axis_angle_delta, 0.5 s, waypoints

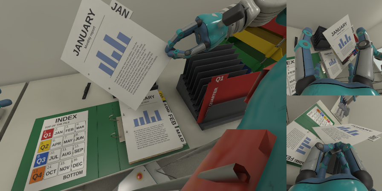R 297 -280 1053, 48 75 -46, 86 -51 8, 1, tips 0 -7 121, 7 0 123, 0 8 122, -7 0 122. L 450 90 1075, 31 -93 -18, 6 -17 98, 126, tips 0 73 123, 73 0 123, 0 -73 123, -73 0 123. Base. Head -40 52. Camera 133 -48 1213, 47 -40 -79, -64 -77 0

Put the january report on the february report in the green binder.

right position: -10.7 6.4 -9.8; rotation: 0.75 0.25 -0.61 33.1; gripper: 0.0; thumb: 0.0 2.4 -2.0; index: -3.8 0.1 -4.4; middle: 0.1 -3.7 -3.9; ring: 3.7 0.0 -3.9
left position: 0.0 0.0 0.0
base: 0.0 0.0 0.0
